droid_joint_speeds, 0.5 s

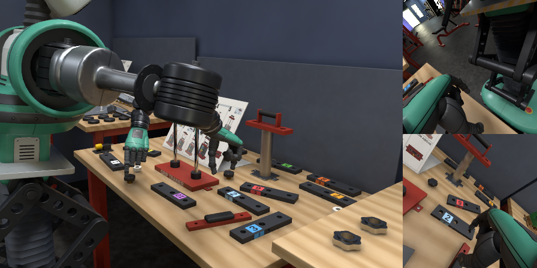R joints 86 72 -97 128 42 -63 69, 462 -224 140, 0 -1 -100, 100 -1 0, 34, tips 15 13 124, 15 81 126, 6 43 74, -10 40 66, -21 39 60. L joints 78 48 -97 115 107 -63 -58, 289 60 83, -16 9 -98, 48 88 0, 45, tips 15 -6 124, 15 -87 125, 6 -44 74, -10 -41 65, -21 -39 60. Torso joints 250. Base. Camera -137 -938 483, 57 78 -25, 81 -58 2

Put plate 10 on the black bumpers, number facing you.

[0.00, 0.00, 0.00, 0.00, 0.00, 0.00, 0.00, 0.64, 0.000, 0.000, 0.000, 0.000, 0.000, 0.000, 0.000, 0.000, 0.000, 0.000, 0.000, 0.000, 0.000, 0.000, 0.000, 0.09, -0.66, 0.08, -0.43, 0.12, -0.62, -0.96, 0.54, 0.000, 0.000, 0.000, 0.000, 0.000, 0.000, 0.000, 0.000, 0.000, 0.000, 0.000, 0.000, 0.000, 0.000, 0.000, 0.000, 0.000, 0.000, 0.000]
